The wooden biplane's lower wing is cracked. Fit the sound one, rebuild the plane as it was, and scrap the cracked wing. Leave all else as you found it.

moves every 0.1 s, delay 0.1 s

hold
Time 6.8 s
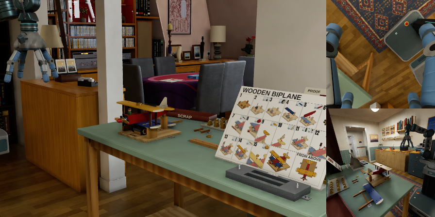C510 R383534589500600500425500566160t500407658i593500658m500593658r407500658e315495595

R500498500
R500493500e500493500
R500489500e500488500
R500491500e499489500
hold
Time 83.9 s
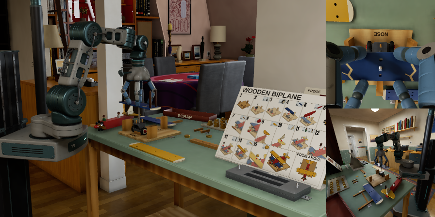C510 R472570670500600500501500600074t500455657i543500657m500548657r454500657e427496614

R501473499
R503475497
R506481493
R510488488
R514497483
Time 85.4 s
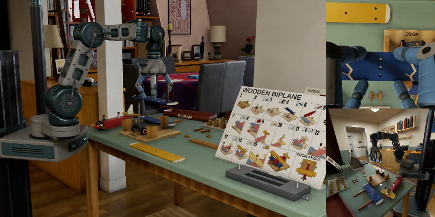C510 R492562648500600500501500600074t500455657i543500657m500548657r454500657e432497608

R516512480
R516513480
R516514481
R516515482
R515515482
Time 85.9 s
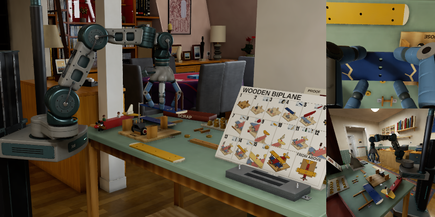C510 R501569637500600500501500600074t500455657i543500657m500548657r454500657e436499605

R515516482
R515517482
R514517482
R514517482
R514517482
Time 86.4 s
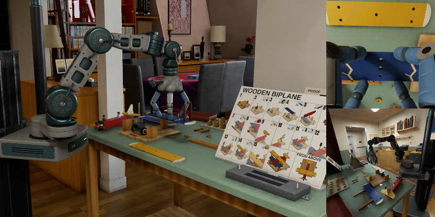C510 R509578628500600500501500600074t500455657i543500657m500548657r454500657e442503603

R515517483e511510495
R515517483e512511495
R514518483e512511495
R512520485e510511495
R510523488
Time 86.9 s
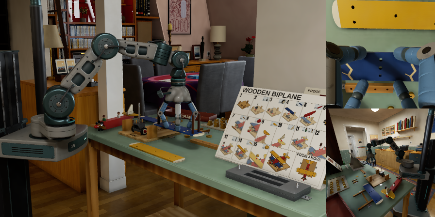C510 R517587619500600500501500600074t500455657i543500657m500548657r454500657e448508601

R507525491
R505526494
R502527498
R500526500
R499521500
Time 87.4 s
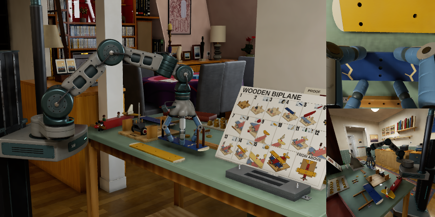C510 R520599615500600500501500600074t500455657i543500657m500548657r454500657e453513600

R500514500
R500509500
R500505500
R500502500
hold
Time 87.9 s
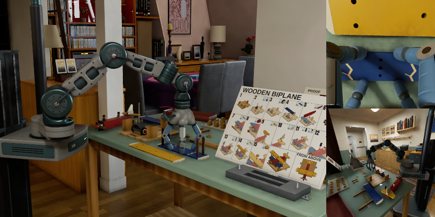C510 R520608615500600500501500600074t500455657i543500657m500548657r454500657e455515600

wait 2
Rt500503499i492500498m500492498r507500498
Rt500497500i502500500m500499500r499500500
Rt500492500i510500500m500505500r493500500
Rt500491501i511500501m500506501r492500501
Rt500494501
Ri504500500m500503500
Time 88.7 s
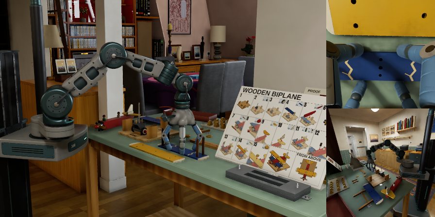C510 R520608615500600500501500600086t500447657i551500658m500552658r448500657e455515600

Rr499500500
R500499500
R500492500
R500483501
R499468503
R498458508t500497500i504500500m500504500r496500500
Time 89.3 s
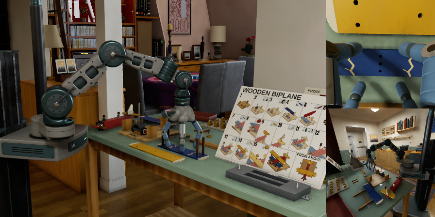C510 R520603615500600500501500600089t500446658i554500657m500554657r447500658e454514600

R495457521
R491464534m500503500
R489476545
R488487551t500499500e497499521
R487494553
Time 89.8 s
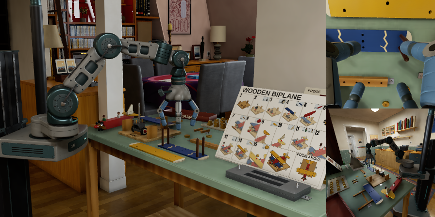C510 R516585631501600500502500600095t500443658i557500657m500557657r443500658e449507605

R487496553
R487496553
R487497553500501500500
R487496553
R487496554
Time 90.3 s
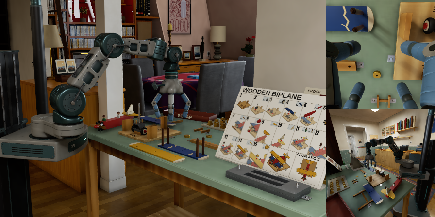C510 R509583658501600499503501600095t500443658i557500657m500557657r443500658e448507618

R487496553
R487496553
R487498553
R487501553e505510533
R487505553e505513534
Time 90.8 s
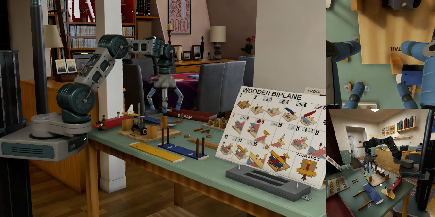C510 R501581687500600499503501600095t500443658i557500657m500557657r443500658e450509634

R487508552e504514534
R487513551
R488517551501501500500
R488520550
R488522548
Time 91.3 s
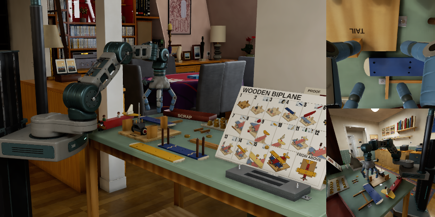C510 R494587714500600499504501600095t500443658i557500657m500557657r443500658e452516653

R488523546
R489522542
R493519529
R497516515
R499509505
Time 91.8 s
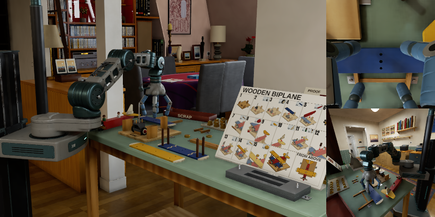C510 R489599734500600499504501600095t500443658i557500657m500557657r443500658e453525671

hold
hold
hold
hold
R501505499t500502500i497500500m500497500r503500500
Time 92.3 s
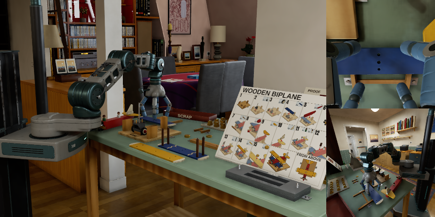C510 R489600735500600500504500600095t500443658i557500657m500557657r443500658e453526672

R501509498t500505499i492500499m500492499r508500499
R501511497t500502500i498500500m500498500r502500500
R500511499t500506499i492500499m500492499r508500499
R500508500t500501500i500500501m500501500r499500500
R500504500
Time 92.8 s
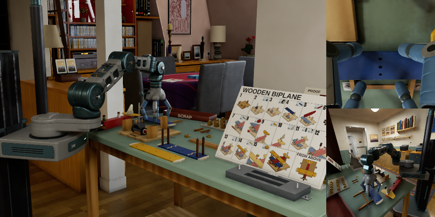C510 R489605734500600500504500600084t500448657i551500657m500551657r449500657e454527672

Rm500503501
Ri502500500
Rt500505500i495500499m500495500r505500500
R500500500m500495500r505500500
Rt500505500i495500500m500495500
Rt500505500i501500500m500495500r505500500
Rm500495500r505500500
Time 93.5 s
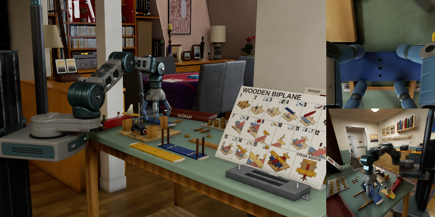C510 R489605734500600500503500600078t500452657i549500657m500549657r450500657e454528672

Rt500505500m500495500r505500500
Rt500505500m500495500r505500500
Rm500495500r505500500
Rt500499500m500495500r501500500
Rt500501500i499500500m500498500r502500500
Rt500505499i493500499m500493498r507500498
Rt500509498i487500498m500488497r513500497
Rt500511497i486500497m500485496r516500496
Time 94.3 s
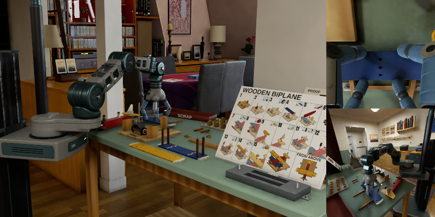C510 R489605734501600500504500600071t500455658i550500657m500544658r454500658e454528672

Rr515500496
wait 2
R499494499
R499484499e499498498
R500467500
R500455499
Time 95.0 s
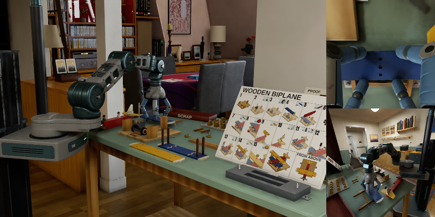C510 R489600734500600500503500600070t500455657i548500657m500544657r455500657e453527672

R499450497
R497453491
R493463476501500499500e489471476
R489472461502500498500
R486477451502500497500
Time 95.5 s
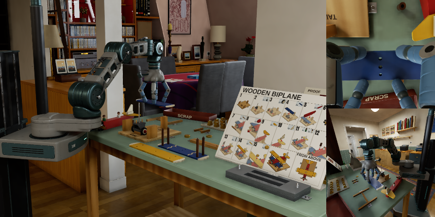C510 R487578727501600501503498600070t500455657i548500657m500544657r455500657e450516666

R486479450502501497500
R485480451502501497500
R485479450503501497500
R485479449503500498500
R486480450502500498500
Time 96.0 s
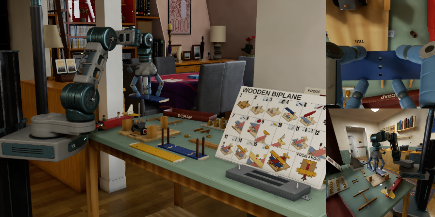C510 R480567701508599507504492600070t500455657i548500657m500544657r455500657e438501638

R486480451502501498500
R485481452502501498500
R487486455502501498500
R490493463502501498500
R493506474501500499500
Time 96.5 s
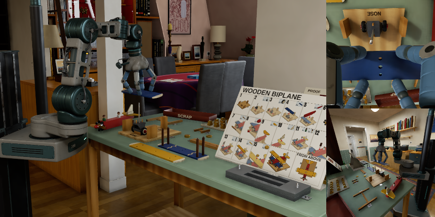C510 R474558676513598512505487599070t500455657i548500657m500544657r455500657e424493612

R495516483
R497520492
R499517497
R500510499
hold
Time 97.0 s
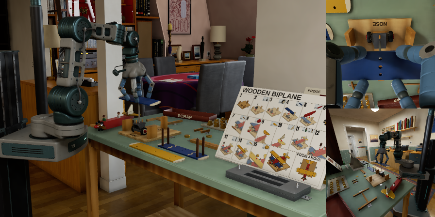C510 R472565670514598513505487599070t500455657i548500657m500544657r455500657e419492605

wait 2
R500501500
R500502500
R500504500500500499500
R500505500
R500505500
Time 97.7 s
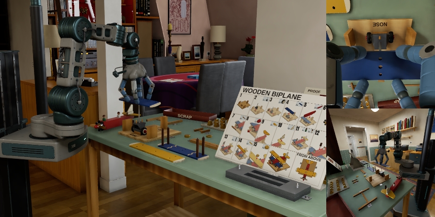C510 R472567670514598513505487599070t500455657i548500657m500544657r455500657e419492605

R500504499
R499504499
R498504499
R499504499
R500505499
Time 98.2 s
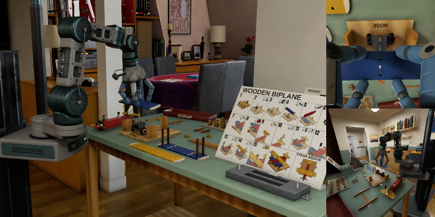C510 R472570670514598513505487599070t500455657i548500657m500544657r455500657e419492605

R500505499
R499504500
R499502500
R500501500
hold
